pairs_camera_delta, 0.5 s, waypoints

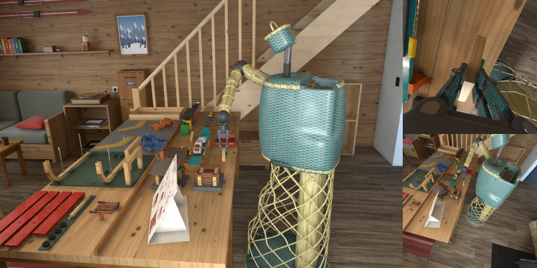R 154 102 2285, 4 94 33, 100 -1 -8, 22. Base. Camera 951, -4 -95 -32

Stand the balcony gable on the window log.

position x=-25 y=-37 z=-112 rotation rx=+0.3 ry=+1.6 rz=+0.7 grip=-8 | base forward=+0 left=+0 turn_left=+0.0
